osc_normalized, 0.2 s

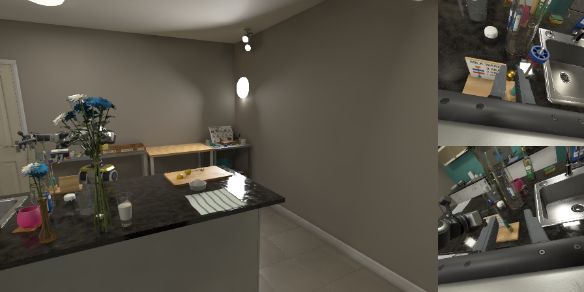R 460 -167 299, 66 73 -20, 69 -69 -22, 45. L 504 112 207, 75 47 -47, 53 -85 0, 15. Base. Camera 1918 1492 608, -97 -15 -18, -15 99 -1

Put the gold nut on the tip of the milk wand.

[0.040, 0.219, -0.191, -0.036, -0.031, 0.103, 0.18, -0.001, -0.090, 0.245, 0.002, 0.000, -0.191, 0.83, 0.000, 0.000, 0.000]
